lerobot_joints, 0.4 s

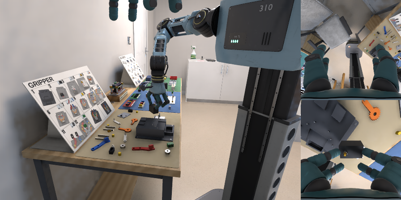R joints 25 92 -65 136 -121 62 -35, 271 -321 81, 0 -1 -100, -3 -100 1, 41, tips 19 -28 112, 19 29 113, -19 23 109, -19 -23 109. L joints 113 10 -92 49 -74 106 -49, 563 87 448, 0 0 -100, 0 -100 0, 112, tips 19 66 131, 19 -66 131, -19 -66 131, -19 66 131. Torso joints 784. Base. Camera 695 350 401, -47 -82 -33, -87 50 0
{"right_j1.pos": 24.8, "right_j2.pos": 91.5, "right_j3.pos": -65.5, "right_j4.pos": 135.8, "right_j5.pos": -121.4, "right_j6.pos": 62.0, "right_j7.pos": -35.2, "right_grip.pos": 37, "right_thumb_x.pos": 18.6, "right_thumb_y.pos": -27.7, "right_thumb_z.pos": 111.9, "right_index_x.pos": 18.6, "right_index_y.pos": 29.5, "right_index_z.pos": 113.4, "right_middle_x.pos": -18.6, "right_middle_y.pos": 23.1, "right_middle_z.pos": 109.4, "right_ring_x.pos": -18.6, "right_ring_y.pos": -23.2, "right_ring_z.pos": 109.4, "left_j1.pos": 112.9, "left_j2.pos": 10.0, "left_j3.pos": -91.9, "left_j4.pos": 48.8, "left_j5.pos": -74.0, "left_j6.pos": 106.4, "left_j7.pos": -49.3, "left_grip.pos": 100, "left_thumb_x.pos": 18.6, "left_thumb_y.pos": 66.1, "left_thumb_z.pos": 131.0, "left_index_x.pos": 18.6, "left_index_y.pos": -66.1, "left_index_z.pos": 131.0, "left_middle_x.pos": -18.6, "left_middle_y.pos": -66.1, "left_middle_z.pos": 131.0, "left_ring_x.pos": -18.6, "left_ring_y.pos": 66.2, "left_ring_z.pos": 131.0, "t1.pos": 784.3, "forward.pos": 0.0, "left.pos": 0.0, "turn_left.pos": 0.0}

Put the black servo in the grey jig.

{"right_j1.pos": 27.8, "right_j2.pos": 67.5, "right_j3.pos": -69.0, "right_j4.pos": 138.8, "right_j5.pos": -133.1, "right_j6.pos": 81.8, "right_j7.pos": 16.0, "right_grip.pos": 23, "right_thumb_x.pos": 18.6, "right_thumb_y.pos": -24.7, "right_thumb_z.pos": 109.9, "right_index_x.pos": 18.6, "right_index_y.pos": 24.5, "right_index_z.pos": 109.4, "right_middle_x.pos": -18.6, "right_middle_y.pos": 25.0, "right_middle_z.pos": 110.3, "right_ring_x.pos": -18.6, "right_ring_y.pos": -25.1, "right_ring_z.pos": 110.3, "left_j1.pos": 113.0, "left_j2.pos": 10.0, "left_j3.pos": -91.9, "left_j4.pos": 48.7, "left_j5.pos": -74.0, "left_j6.pos": 106.4, "left_j7.pos": -49.3, "left_grip.pos": 100, "left_thumb_x.pos": 18.6, "left_thumb_y.pos": 66.1, "left_thumb_z.pos": 131.0, "left_index_x.pos": 18.6, "left_index_y.pos": -66.1, "left_index_z.pos": 131.0, "left_middle_x.pos": -18.6, "left_middle_y.pos": -66.1, "left_middle_z.pos": 131.0, "left_ring_x.pos": -18.6, "left_ring_y.pos": 66.2, "left_ring_z.pos": 131.0, "t1.pos": 783.4, "forward.pos": 0.1, "left.pos": 0.0, "turn_left.pos": 0.0}
